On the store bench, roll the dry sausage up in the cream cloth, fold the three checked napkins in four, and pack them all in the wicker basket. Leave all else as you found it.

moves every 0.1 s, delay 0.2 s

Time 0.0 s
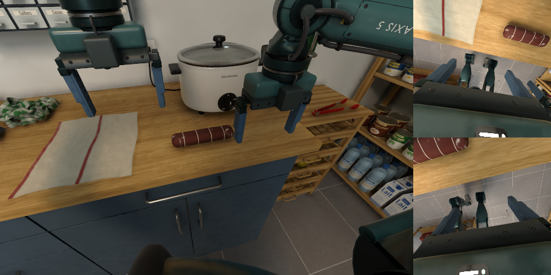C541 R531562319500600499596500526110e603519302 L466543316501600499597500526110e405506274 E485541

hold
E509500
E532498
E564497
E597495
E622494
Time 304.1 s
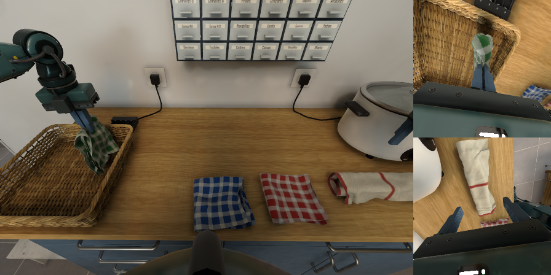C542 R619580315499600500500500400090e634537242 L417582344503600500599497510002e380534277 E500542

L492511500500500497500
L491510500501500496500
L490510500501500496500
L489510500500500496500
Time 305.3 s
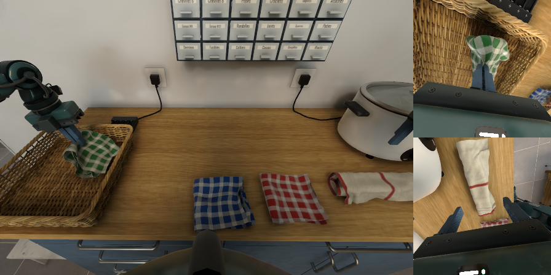C542 R619580315499600500500500400090e634537242 L404595344516599501598484510002e375541270 E500542

L489509500
L489508500
L488507500
L488507500500499501500
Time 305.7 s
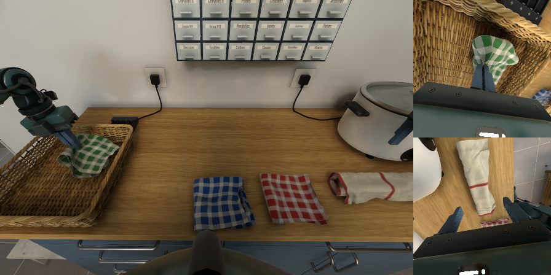C542 R620580315499600500500500400090e634537242 L398599344518598501598482510002e375542269 E500542

L488508500500499502500
L488507500
L488507500500500501500
L488507500500500501500
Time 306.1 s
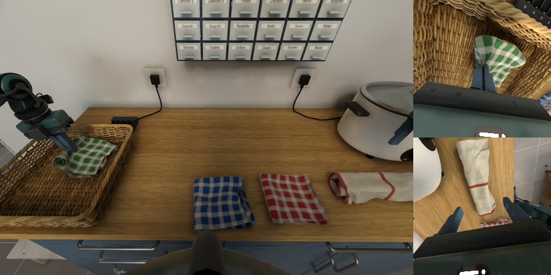C542 R619580315499600500500500400090e634537242 L394602344517599501598483511002e374543269 E500542

L488507500500500502500
L489506500500500503500
L489506500500500503500
L489506500500500503500
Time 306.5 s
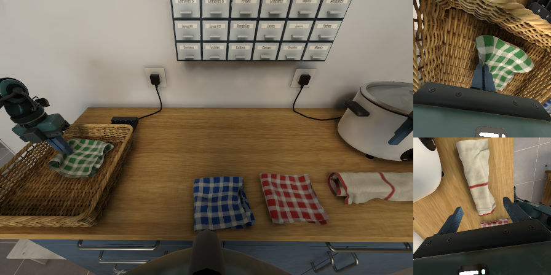C542 R619580315499600500500500400090e634537242 L388606345514599501598486511002e374544268 E500542

L489506500499500504500
L489505500499500504500
L489505500500500504500
L493503500
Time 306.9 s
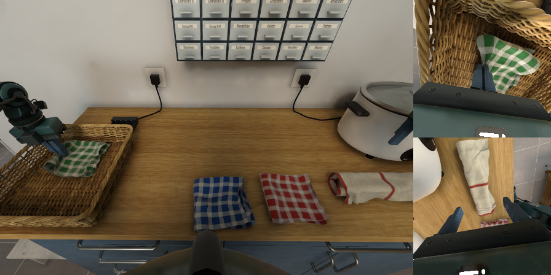C542 R619580315499600500500500400090e634537242 L383608345509600500599491511002e375544269 E500542

hold
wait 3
L499500500500500500510
L499500500500500501507
L498500500
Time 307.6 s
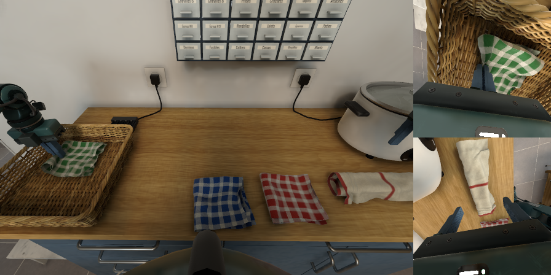C542 R619580315499600500500500400090e634537242 L381609344506600501599493510002e375544269 E500542

L498500500499500501513
L498500500499500501500
L498500500500500501517
L497500500500500501500
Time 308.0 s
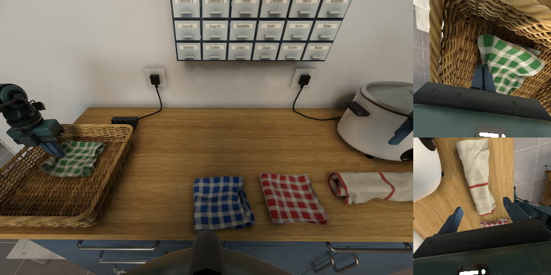C542 R619580315499600500500500400090e634537242 L380609344505600500599495511002e375544269 E500542

L497500500500500501500
L496500500500500502500
L494501500
L493501500500500501500
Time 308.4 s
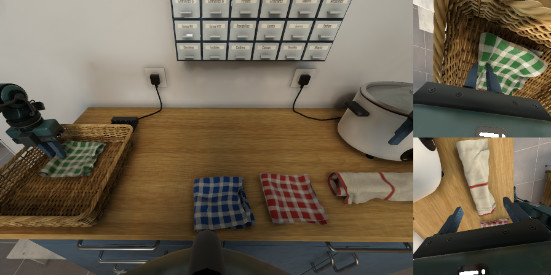C542 R619580315499600500500500400090e634537242 L379609345504600500599496510019e375544269 E500542

L493501499500500502500
L493500499
L494498500500500501500
L496495500
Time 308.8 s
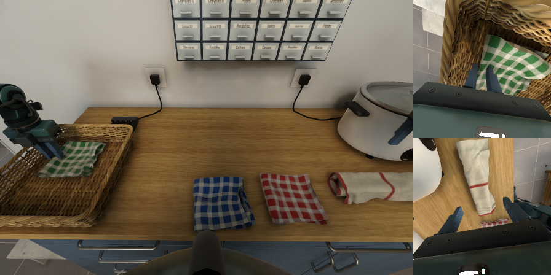C542 R620580315499600500500500400090e634537242 L376609344501600500599499510019e375544269 E500542

L498492500
L499489500
L500488500
L502487499
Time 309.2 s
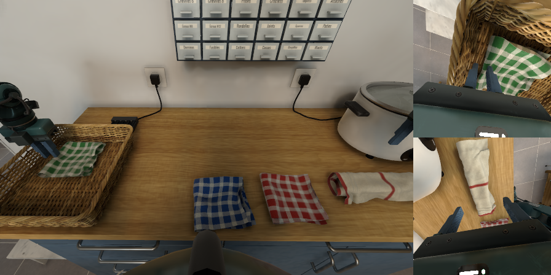C542 R619580315499600500500500400090e634537242 L374607344500600500599500510019e375543269 E500542

L504485499500500501503
L507482497
L510480495499500500504
Re500501500 L514477495e498490496
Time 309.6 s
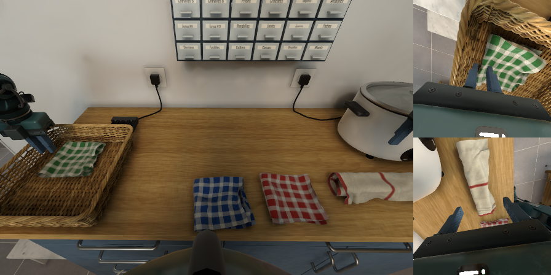C542 R620580315499600500500500400090e634537242 L376600344499600500599501510022e374542268 E500542

L516476495
L517477493
L518479492500500500506
L520482491
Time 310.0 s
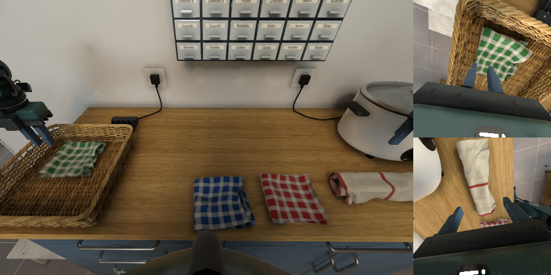C542 R619580315499600500500500400090e634537242 L382590342499600500599501510024e373538266 E500542

L523485491500501499505
L524488490
L525488489500501500505
L526488488500502500500
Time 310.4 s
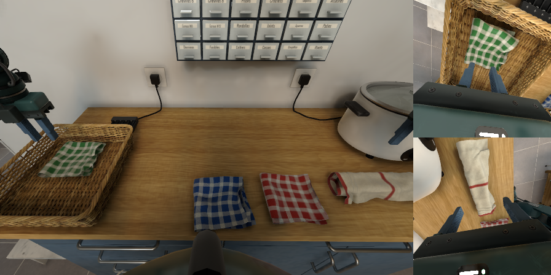C542 R620580315499600500500500400090e634537242 L390583338500600500600500510035e372537265 E500542

L526489489500501500504
L525490489499501500500
L524490490
L515493494
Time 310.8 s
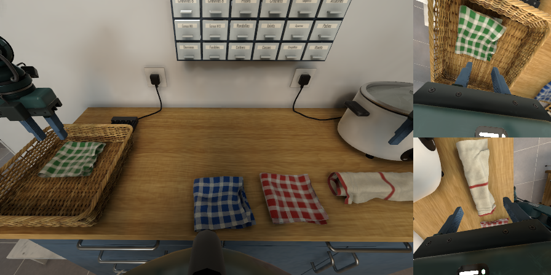C542 R619580315499600500500500400090e634537242 L401578333499600500600501508044e372536264 E500542

L505498498
hold
hold
L519503494
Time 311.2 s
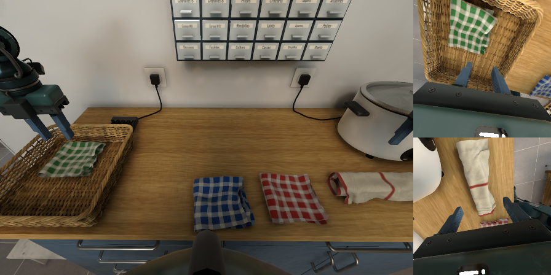C542 R619580315499600500500500400090e634537242 L407575330499600500600501507044e373535265 E500542

L539505488500501500500e503497506
L546505486
L546505486
L545506485500501499500
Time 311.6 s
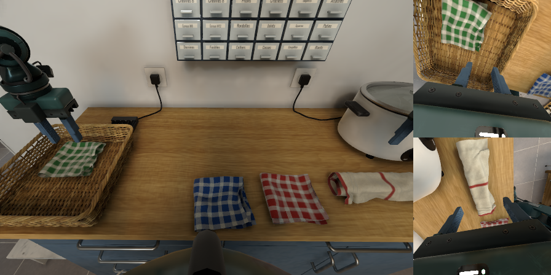C542 R620580315500600500500500400090e634537242 L416576328499600500600501507044e374534266 E500542

L544506486
L544507486
L544507487
L541508488e517496522
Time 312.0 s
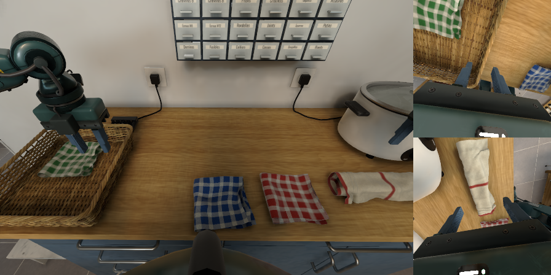C542 R620580315500600500500500400090e634537242 L438579321499600500600501505044e379534276 E500542

L539510489
L537512490
L537513490
L536513491
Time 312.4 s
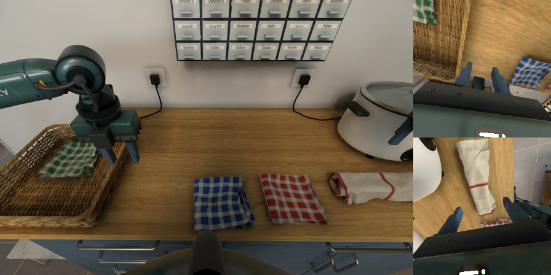C542 R619580315500600500500500400090e634537242 L454582316499600500600501505044e385533284 E500542

L537513491
L535513491
L533513492e527501518
L529514494500500500500
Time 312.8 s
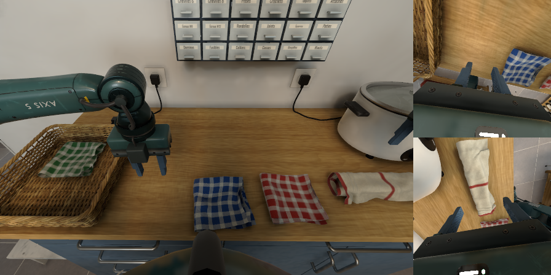C542 R619580315500600500500500400090e634537242 L472589311500600500600500505044e400536296 E500542

L526514495
L524514496
L522515497
L521515497
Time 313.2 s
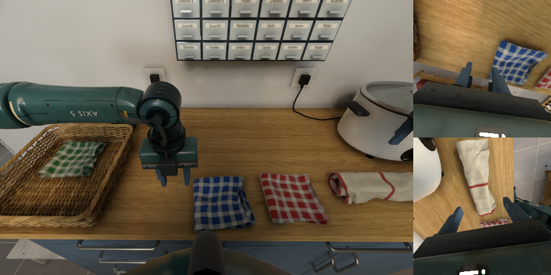C542 R619580315499600500500500400090e634537242 L484594308499600500600501505044e408536301 E500542

L520514497
L513508498
hold
L500500500
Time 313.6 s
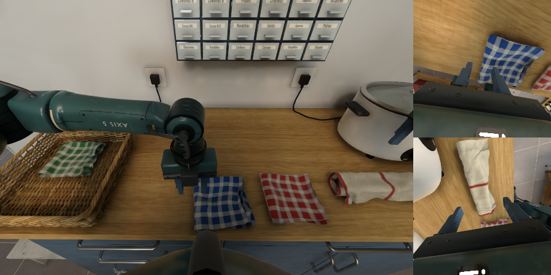C542 R619580315500600500500500400090e634537242 L493601307500600500600501505044e417540305 E500542

hold
L500501500
L501507499
L503514499
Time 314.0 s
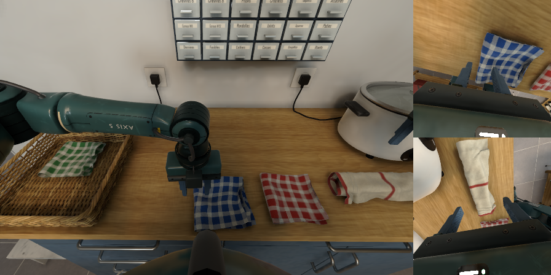C542 R619580315499600500500500400090e634537242 L494601307500600500600500505044e419540305 E500542

L504517499
L503517498
L502514499
L501512500
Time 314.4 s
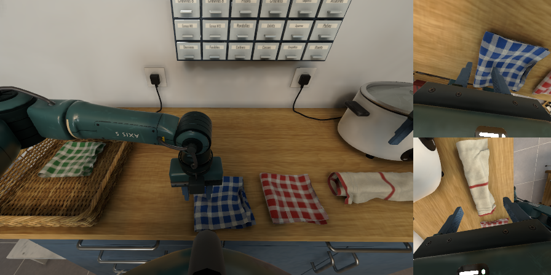C542 R619580315499600500500500400090e634537242 L496608306500600500600500505044e420544306 E500542

L501511500
L501510500
L501507500
L501505500
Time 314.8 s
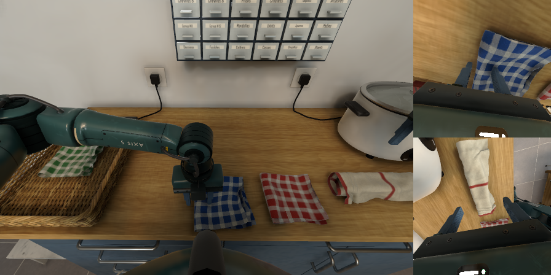C542 R619580315499600500500500400090e634537242 L496613306500600500600500505044e421546306 E500542

L500504500
L500504500
hold
hold
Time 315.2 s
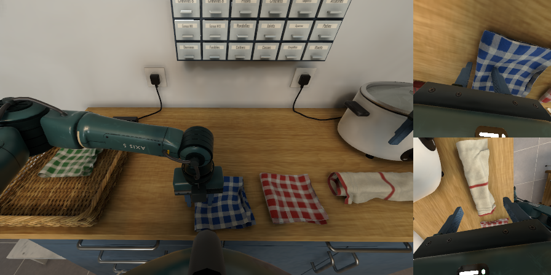C542 R620580315499600500500500400090e634537243 L496614306500600500600500505044e421548306 E500542

hold
L501504500500499501495
L502504500500499501490
L502504500
L500504500499500501495
L501504500
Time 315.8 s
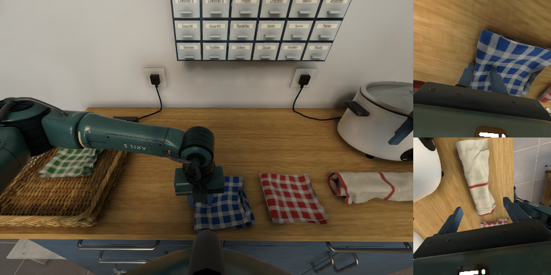C542 R619580315499600500500500400090e634537243 L497614306500600500600500506034e422548306 E500542

L501504500500500501495
L502504500
L501504500500500501495
L502504500
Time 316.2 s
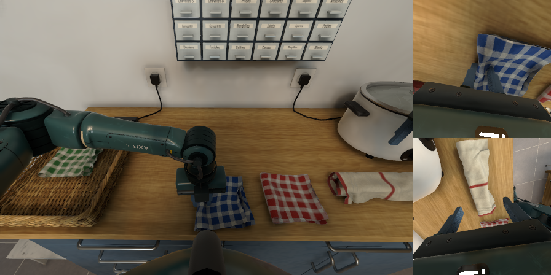C542 R619580315499600500500500400090e634537243 L498614306500600500600500506024e423548306 E500542

L502504500499500501494
L502504500
L502504500500500501496
L502504500
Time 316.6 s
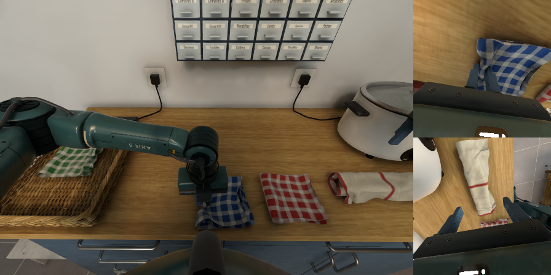C542 R620580315499600500500500400090e634537243 L499614306500600500600500506014e424548307 E500542

L502504500500500500496
L502504500
L503504500
L503504500
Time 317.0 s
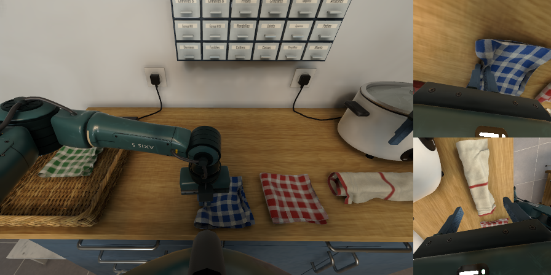C542 R620580315499600500500500400090e634537243 L500614306500600500600500506009e425548307 E500542

L503504500
hold
hold
hold
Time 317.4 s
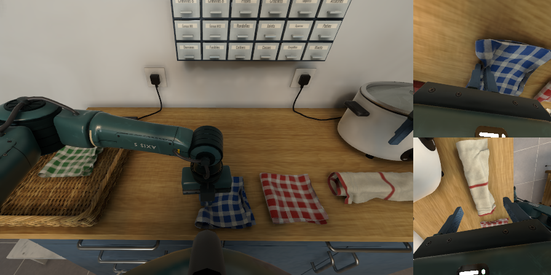C542 R620580315499600500500500400090e634537243 L501614306500600500600500506009e426548307 E500542

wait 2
L499499500
L498493500
L498489500
L498487500
L498486501
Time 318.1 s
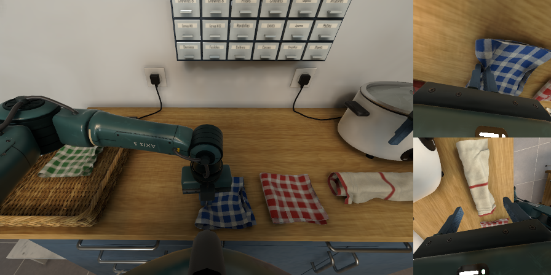C542 R619580315499600500500500400090e634537242 L501613306500600500600500506008e425547307 E500542

L498487501
L497487501
L495486501
L494485501
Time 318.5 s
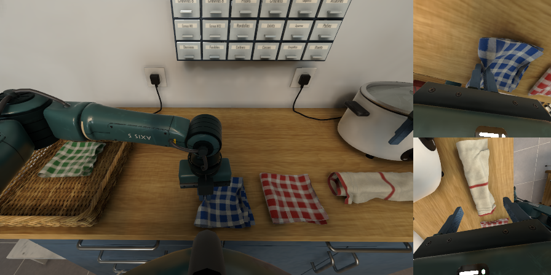C542 R620580315499600500500500400090e634537242 L500607306500600500600500506008e424544307 E500542

L492485501
L491484502
L490483503
L489483503
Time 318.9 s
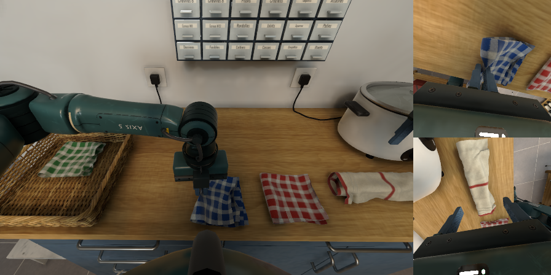C542 R619580315499600500500500400090e634537242 L497601307500600500600500506008e421541306 E500542

L490484502
L494490501
hold
hold
